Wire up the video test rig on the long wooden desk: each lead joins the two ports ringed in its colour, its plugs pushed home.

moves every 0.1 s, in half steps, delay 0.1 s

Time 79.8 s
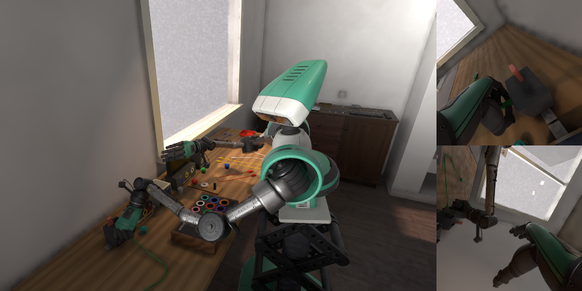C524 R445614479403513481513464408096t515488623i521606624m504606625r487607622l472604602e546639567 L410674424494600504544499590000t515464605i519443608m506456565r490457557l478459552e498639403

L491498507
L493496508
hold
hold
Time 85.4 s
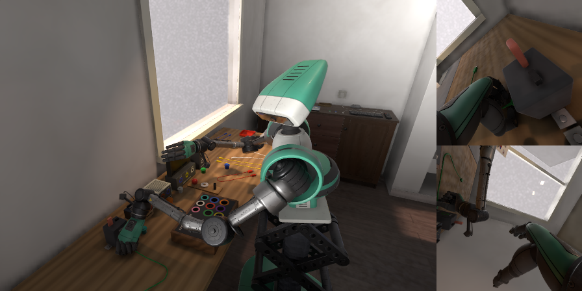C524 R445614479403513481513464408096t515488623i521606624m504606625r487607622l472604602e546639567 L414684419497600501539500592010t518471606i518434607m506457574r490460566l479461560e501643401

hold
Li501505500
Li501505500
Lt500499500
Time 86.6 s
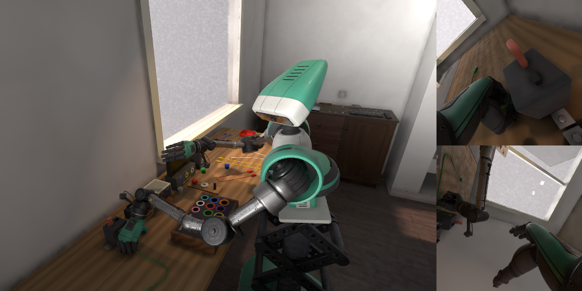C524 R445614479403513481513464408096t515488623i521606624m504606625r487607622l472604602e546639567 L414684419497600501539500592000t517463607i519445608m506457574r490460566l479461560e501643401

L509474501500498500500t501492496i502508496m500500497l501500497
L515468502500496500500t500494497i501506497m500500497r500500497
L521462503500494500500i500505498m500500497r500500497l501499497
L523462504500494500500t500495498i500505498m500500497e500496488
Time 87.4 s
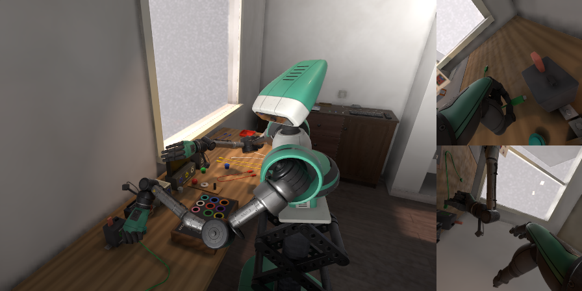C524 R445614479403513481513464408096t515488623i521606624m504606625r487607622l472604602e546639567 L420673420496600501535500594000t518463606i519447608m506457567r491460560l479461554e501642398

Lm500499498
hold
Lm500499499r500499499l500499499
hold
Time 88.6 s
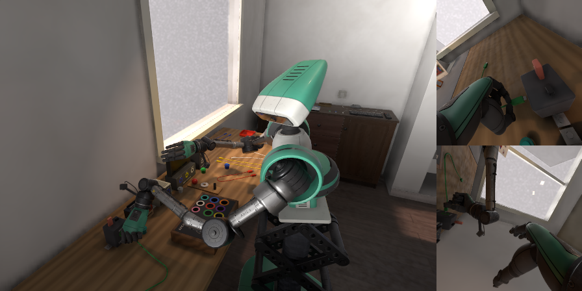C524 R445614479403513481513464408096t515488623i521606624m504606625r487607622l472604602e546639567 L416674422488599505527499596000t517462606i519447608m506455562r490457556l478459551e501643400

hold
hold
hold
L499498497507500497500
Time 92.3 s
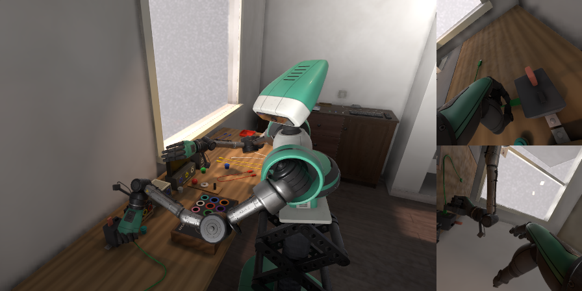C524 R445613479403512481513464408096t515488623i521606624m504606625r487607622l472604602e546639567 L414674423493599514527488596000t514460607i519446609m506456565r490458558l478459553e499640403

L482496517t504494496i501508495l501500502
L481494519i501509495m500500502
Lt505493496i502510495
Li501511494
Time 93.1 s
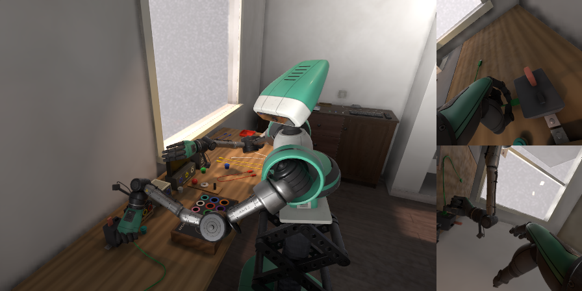C524 R446613479403512481513464408096t515488623i521606624m504606625r487607622l472604602e546639567 L413674423493599514526488596000t514460607i520445609m506456569r490459561l479460555e498640404

L481496516
L478496517t505489493i503514491r500500499l500500499
L477496519
Lt506488492i504515490m500500499
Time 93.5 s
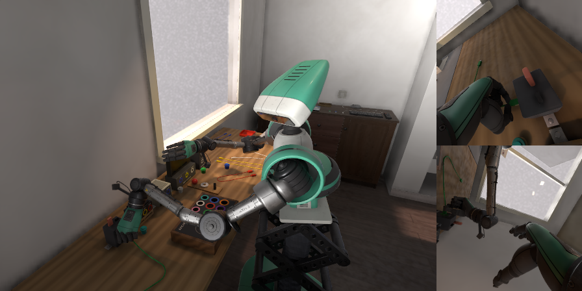C524 R446613479403512481513464408096t515488623i521606624m504606625r487607622l472604602e546639567 L413674423493599514526488596000t513460607i519445609m507456568r490459561l479460555e498639405

hold
Lt506487491i504516489
hold
L478496517t506486490i504517488m500500499r499499499l500500499
L482496515
L489496510t506485490i504518488
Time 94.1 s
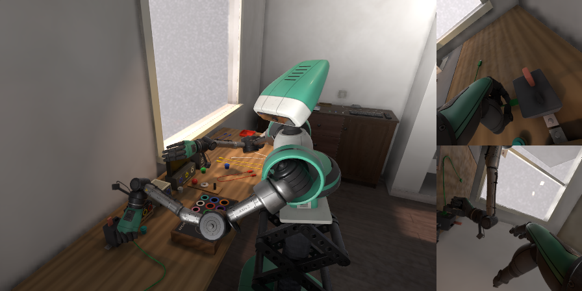C524 R446613479403512481513464408096t515488623i521606624m504606625r487607622l472604602e546639567 L413674423493599514526489596000t513460606i519445609m507456567r490458560l478460554e498639404

L497498505t506491494i503512492m500500501r500500501l501500501
L504498500t504502498i500499497m500501503r500502503l500500503
L505498499t504510501i499491499m500502505r500501503l500501504
L507498497t503511501i499489500l500501502
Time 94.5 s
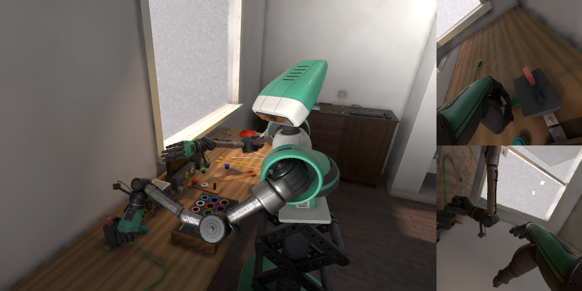C524 R445614480403513482513464408096t515488623i521606624m504606625r487607622l472604602e546639567 L413674424493599514527488595000t515462606i519445607m507457569r490459561l478460556e499641403

L508490495t503510501i499490501m500500502r500500502l500500502
L511480493t501505500i499496500m500498503r500500502
L519462488t500501500i499500500r500500502l501500502e502496478
L528448484t499499500i500501500r500500502e502492466
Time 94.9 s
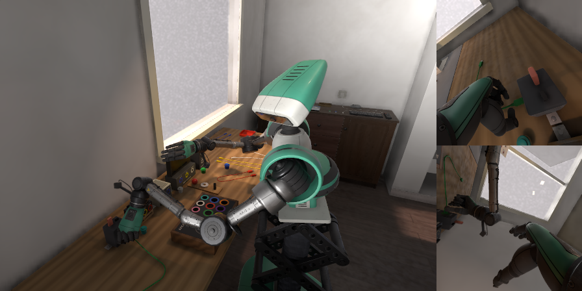C524 R445614479403513481513464408096t515488623i521606624m504606625r487607622l472604602e546639567 L415671423493599514528488595011t518472607i518434608m507457572r490459564l478460558e500641401

L534440486499502502500e497472440
L539446486499504502500e490434408
L541450483500504500500t500499500e493418403
L542452476501514503500e508428409
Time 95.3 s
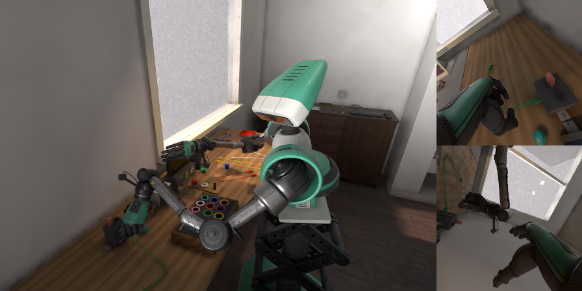C524 R445614479403513481513464408096t515488623i521606624m504606625r487607622l472604602e546639567 L422660420491599514529490595011t517471607i518435608m507456574r490460565l479461559e499634388

L543450479500532507500e528454414
L542448481499544513500e544466415
L542450481499550518500e555470416
L535458484500546516500
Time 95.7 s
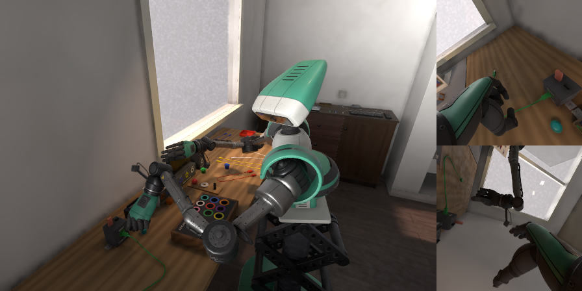C524 R445614479403513481513464408096t515488623i521606624m504606625r487607622l472604602e546639567 L432648415486598515552494585010t517471607i518435608m507456574r490460566l479461559e508621364

L529468487500536512500
L516478493500522507500
L505492499501510503500
L500498500
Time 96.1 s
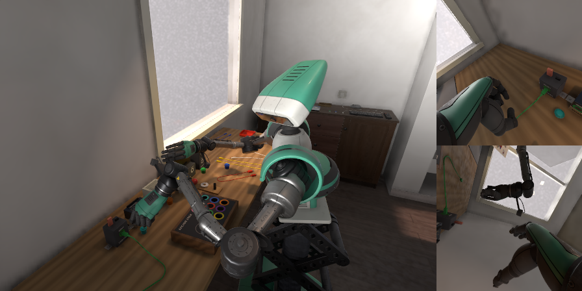C524 R445613479403513481513464408096t515488623i521606624m504606625r487607622l472604602e546639567 L437642412482597518570500571010t517471607i518435608m507456574r490459566l479461559e514617356

hold
hold
hold
B500501499
B501510493
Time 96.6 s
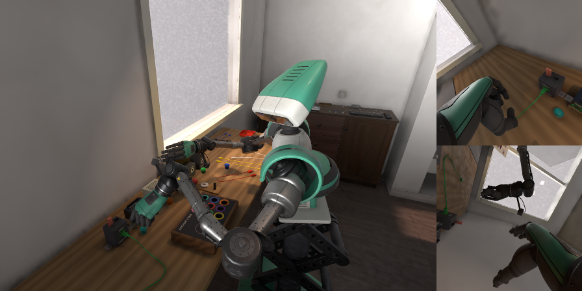C524 R445614479403513481513464408096t515488623i521606624m504606625r487607622l472604602e546639567 L437642412482597519571500570010t517471607i518435608m507456574r490460566l479461559e515617356

B503524483
B505537474
B506543470
B506541471
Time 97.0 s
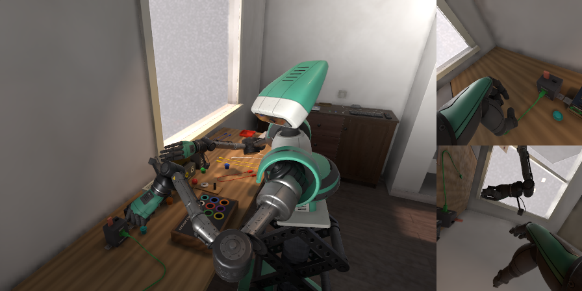C524 R443613478402512486509464407096t515488623i521606624m504606625r487607622l472604602e547639560 L432641412483597519574500567010t517471607i518435608m507456574r490459566l479461559e507617351

B504532477
B502516488
hold
hold
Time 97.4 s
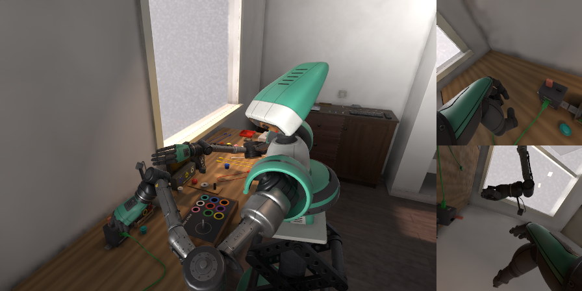C524 R438614473401513493502464407096t515488623i521606624m504606625r487607622l472604602e549639549 L422642407485597521579499562010t517471607i518435608m507456574r490459566l479461559e494617343

hold
hold
hold
hold
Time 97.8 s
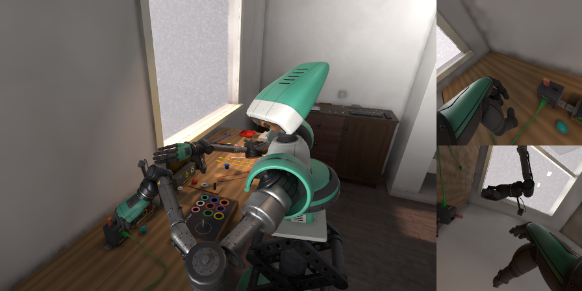C524 R439614475401513492503464407096t515488623i521606624m504606625r487607622l472604602e549639550 L423642409484597520578500562010t517471607i518435608m507456574r490459566l479461559e495617344

hold
hold
hold
L500502491502492496500t500501500i500499500
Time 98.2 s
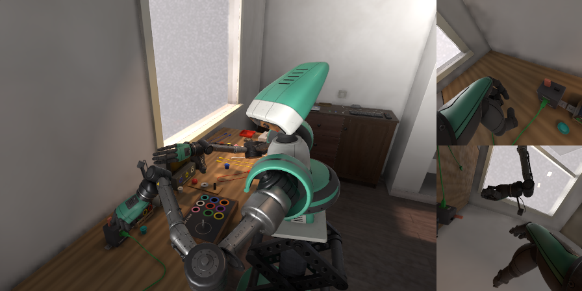C524 R439614474401513492503464407096t515488623i521606624m504606625r487607622l472604602e549639550 L423642409484597520578500562010t517471607i518435608m507456574r490459566l479461559e494617344

L500504480502482495500
L501506470505470489500
L499510458507458485500
L501514450507452484500
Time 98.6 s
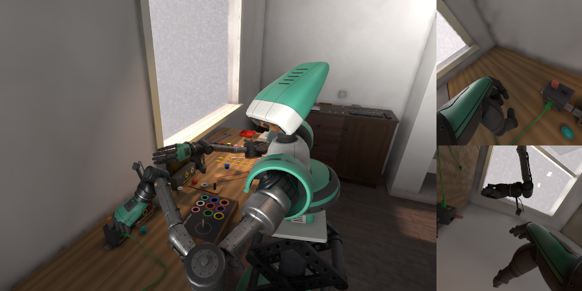C524 R439614474401513492503464407096t515488623i521606624m504606625r487607622l472604602e549639550 L423643405486597521570495572011t517471607i518434608m507456574r490459566l479461559e494617344

L500514447507450481500
L502514448506448483500e493498506
L501512450507448485500e496486498
L501510450506448487500e495474496
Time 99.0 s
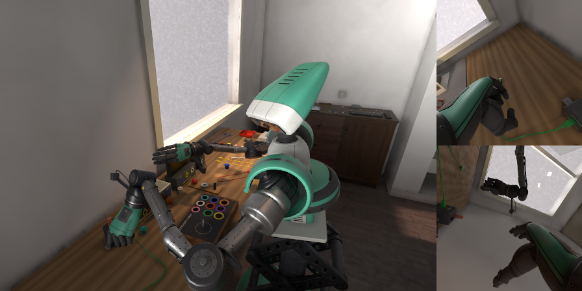C524 R439614474401513492503464407096t515488623i521606624m504606625r487607622l472604602e549639550 L424646394490597522537483591011t517472607i518434608m507456574r490460566l479461559e493618346

L500510452506448487500e494462495
L502512452504448486500e497460492
L502512452501448487500e495460496
L501512454496448489500e490456502
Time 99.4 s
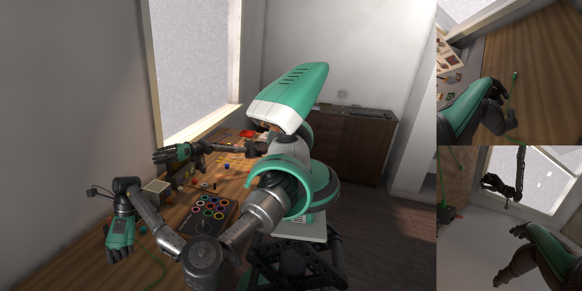C524 R439614474401513492503464407096t515488623i521606624m504606625r487607622l472604602e549639550 L424649382490597523492476597011t517472607i518434608m507456574r490460566l479461559e492609344

L501510459492448490500e485452509
L502510461487448490500e482450516
L500510462483450488500e478452525
L500508461483450488500e472456531
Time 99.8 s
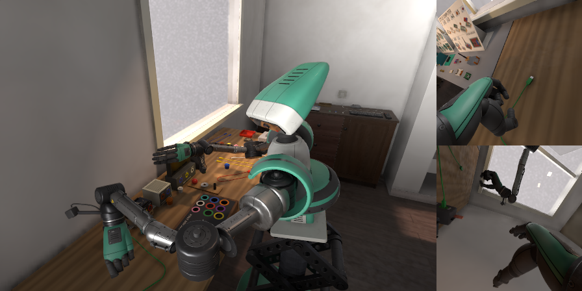C524 R439613474401513492503464407096t515488623i521606624m504606625r487607622l472604602e549639550 L424651373491599513454484587011t517472607i518434608m507456574r490460566l479461559e488598347

L500512461483450488500e476464533
L500522462484458491500e480488528
L501534465487468494500e484508521
L502554466494480495500
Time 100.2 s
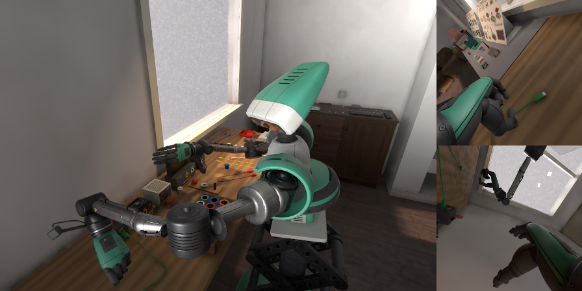C524 R439614474401513492503464407096t515488623i521606624m504606625r487607622l472604602e549639550 L424655364496600500426498567011t517472607i518434608m507456574r490460566l479461559e484595353

L503564470
L503556479
L502536486
L501516494499500502500
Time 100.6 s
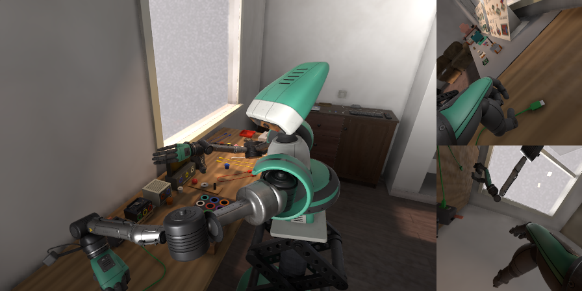C524 R439614474401513492503464407096t515488623i521606624m504606625r487607622l472604602e549639550 L424666359498600498422500563011t517472607i518434608m507456574r490460566l479461559e483599354

L501504498
hold
hold
L493516497
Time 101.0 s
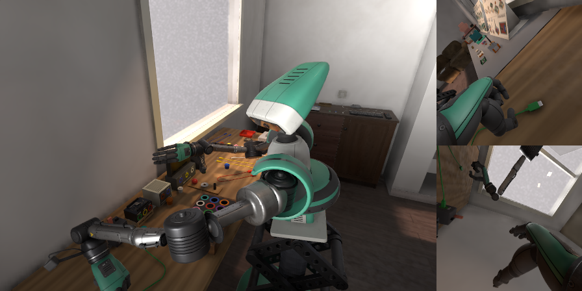C524 R439614474401513492503464407096t515488623i521606624m504606625r487607622l472604602e549639550 L425669358497600497422500563011t517472607i518434608m507456574r490460566l479461559e483600354

L485534493500498500500
L484550493
L484556493
L492552494500500500500
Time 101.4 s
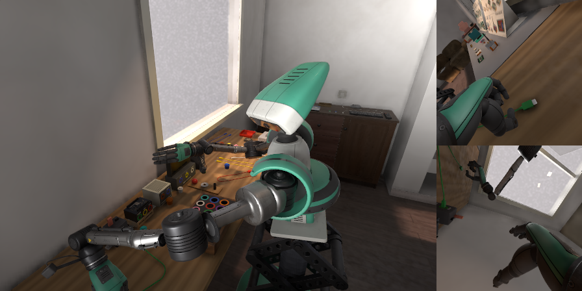C524 R439614474401513492503464407096t515488623i521606624m504606625r487607622l472604602e549639550 L422677356498600497421500562011t517472607i518434608m507456574r490460566l479461559e480605359

L497540497
L500524500500500500500
L499512502
Lt500501500
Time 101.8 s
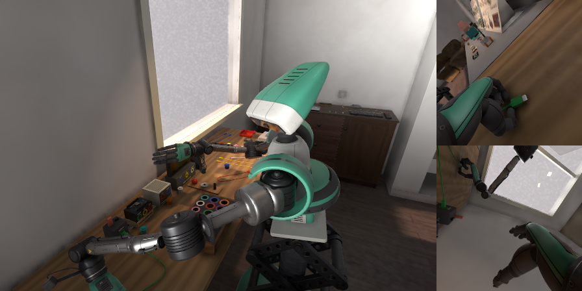C524 R439614474401513492503464407096t515488623i521606624m504606625r487607622l472604602e549639550 L421684356498600497421500562011t517471606i518434608m507456574r490460566l479461559e479607362

L502506501
hold
hold
Lt500498501i500502501
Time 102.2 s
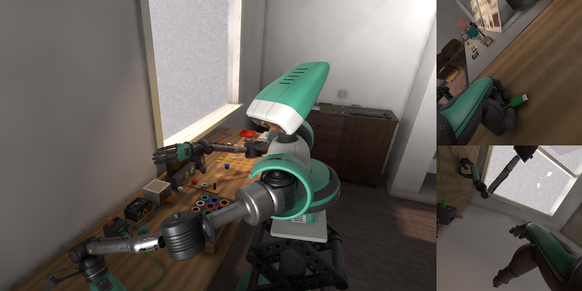C524 R439614474401513492503464407096t515488623i521606624m504606625r487607622l472604602e549639550 L421684356498600497421500562011t518472606i518435607m507456574r490460566l479461559e479608362

Lt500496501i500504501
hold
L500506500t500496500i501504500
Li501504500
Li501504500
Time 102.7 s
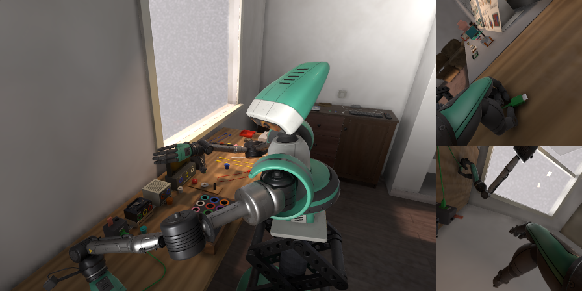C524 R439614474401513492503464407096t515488623i521606624m504606625r487607622l472604602e549639550 L421684356498600497421500562006t518468606i518439607m507456574r490460566l479461559e479608362

Lt500498501i500504501
Lt500497501i500504501
Li500504501
Lt500497500i500504500
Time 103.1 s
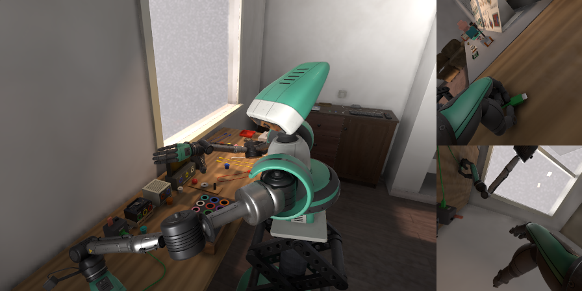C524 R439613474401513492503464407096t515488623i521606624m504606625r487607622l472604602e549639550 L421684356498600497421500562002t518466606i519442607m507456574r490460566l479461559e479608362

Lt500497500i500504500
Lt500497500i501504500
L500502500t500500499i500501500
L500494500t501496498i501504498m500500498r500500498l500500499
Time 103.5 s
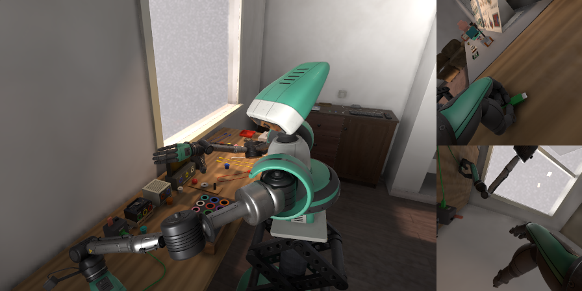C524 R439613474401513492503464407096t515488623i521606624m504606625r487607622l472604602e549639550 L421684356498600497421500562000t518463606i519446608m507456574r490460566l479461559e479608362

L500482500t501492496i501508496m500500497r500500497l500500497e501484494
L501464503500502500500t501491495i502509495m500500497l501500497
L500442513500510500500t500493496i501507496m500500497r500500497
L502426525502518501500t500495498i500504498m500500497r500500497l501499498
